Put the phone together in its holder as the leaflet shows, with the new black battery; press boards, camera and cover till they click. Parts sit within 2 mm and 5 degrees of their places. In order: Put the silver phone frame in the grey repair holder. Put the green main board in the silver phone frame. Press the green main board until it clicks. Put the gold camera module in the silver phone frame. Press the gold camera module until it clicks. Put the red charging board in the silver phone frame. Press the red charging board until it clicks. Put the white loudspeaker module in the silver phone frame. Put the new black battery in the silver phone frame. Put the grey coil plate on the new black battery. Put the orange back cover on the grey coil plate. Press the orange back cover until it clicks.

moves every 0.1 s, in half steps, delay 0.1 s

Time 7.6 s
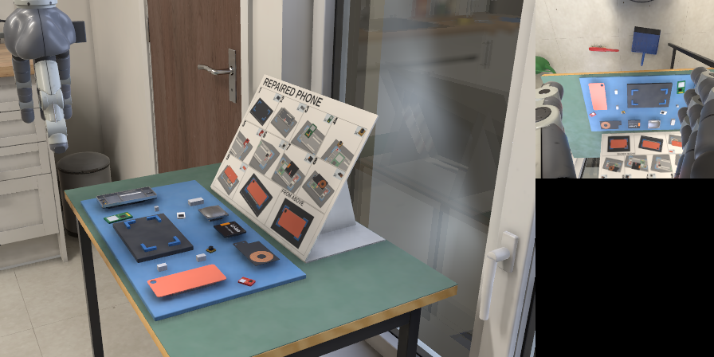C521 R415568478500600500460500592152t500408676i530590678m500590678r470590678e328454463

hold
B505500500
B518500500
B532500500
B538500500
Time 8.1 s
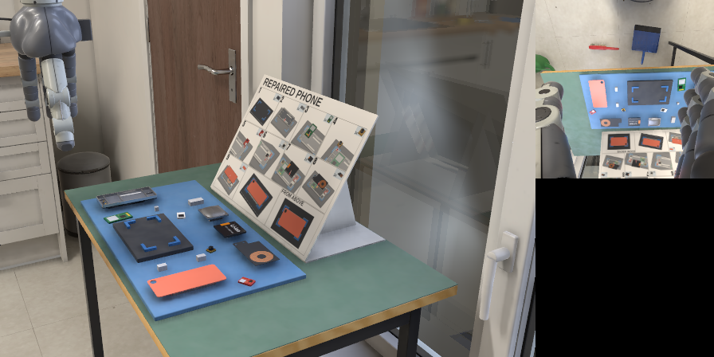C521 R419567480501600500460500592152t500408676i530590678m500590678r470590678e331454464

B534500500
B521500500
hold
hold
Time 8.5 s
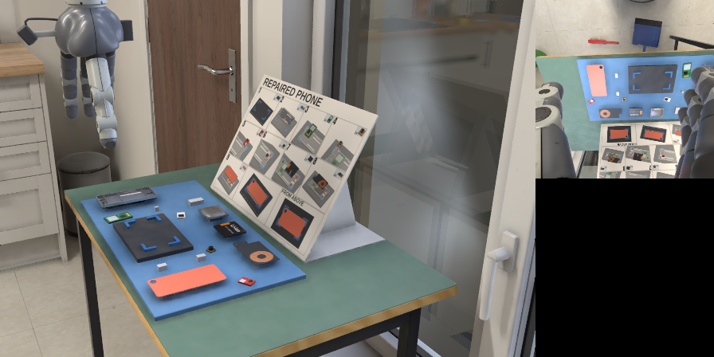C521 R431568485500600500460500592152t500408676i530590678m500590678r470590678e343454470

hold
hold
hold
hold
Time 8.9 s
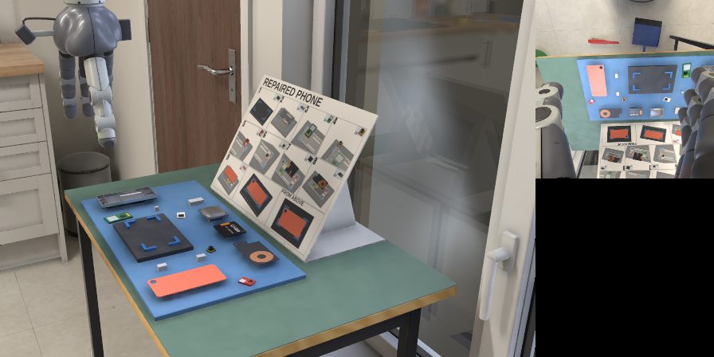C521 R430568485500600500460500592152t500408676i530590678m500590678r470590678e343454470

hold
Ri500506497r500506497
Ri500517492r500517492
Ri500522488r500522488
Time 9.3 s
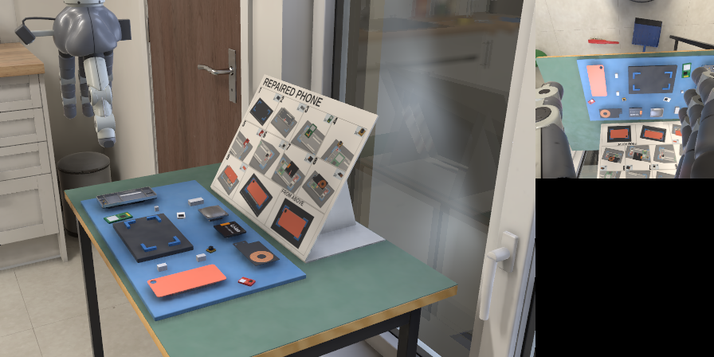C521 R430568485500600500460500592152t500408676i530593677m500590678r470593677e343454470

Ri500523487r500523487
Ri500518488r500518488
Ri500514489r500514489
hold
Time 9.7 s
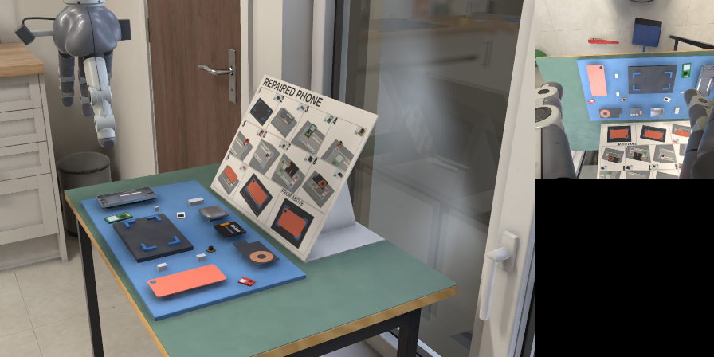C521 R430568485500600500460500592152t500407676i530619662m500590678r470619662e343454470

hold
R499502507t500504500m500496500
R497506513t500512500m500488500
R496514523
R496520533500498500500t500510499m500490499
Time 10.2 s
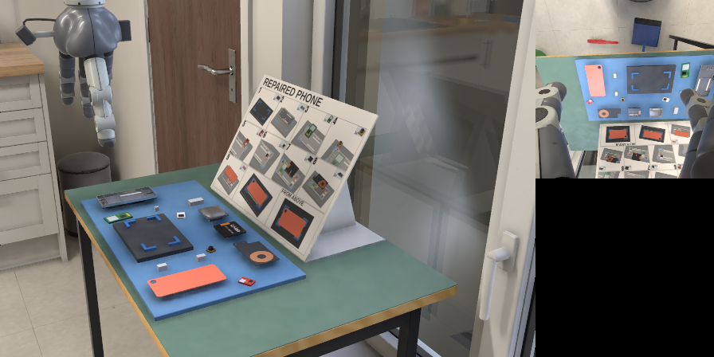C521 R430568486500600500460500592150t500412676i530621661m500585679r470621661e343454470

R494526542t500508499m500490499
R493532546t500508500m500489500
R493534546t500507500m500488500
R493534546500498500500t500507500m500488500
